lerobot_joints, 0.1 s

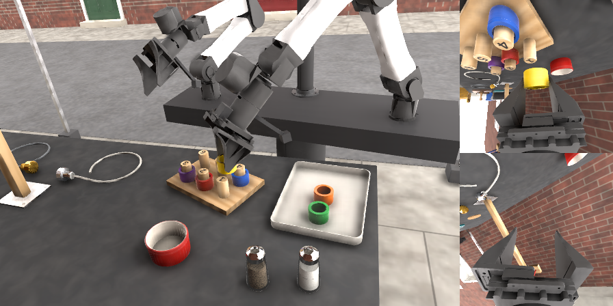R joints -19 -64 164 7 75 26, 314 -318 226, 96 -4 -29, 18 85 49, 75. L joints 42 28 102 6 89 -1, 439 -40 113, 51 -47 -72, 68 73 0, 44. Camera 1015 316 544, -74 -44 -51, -46 88 -10
{"right_j1.pos": -18.5, "right_j2.pos": -63.7, "right_j3.pos": 163.8, "right_j4.pos": 7.0, "right_j5.pos": 74.7, "right_j6.pos": 26.1, "right_grip.pos": 100, "left_j1.pos": 41.7, "left_j2.pos": 28.4, "left_j3.pos": 101.9, "left_j4.pos": 5.6, "left_j5.pos": 89.3, "left_j6.pos": -0.7, "left_grip.pos": 59}

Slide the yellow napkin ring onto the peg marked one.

{"right_j1.pos": -18.5, "right_j2.pos": -63.7, "right_j3.pos": 163.8, "right_j4.pos": 7.0, "right_j5.pos": 74.7, "right_j6.pos": 26.1, "right_grip.pos": 100, "left_j1.pos": 42.7, "left_j2.pos": 31.2, "left_j3.pos": 101.0, "left_j4.pos": 4.6, "left_j5.pos": 90.4, "left_j6.pos": 0.7, "left_grip.pos": 46}
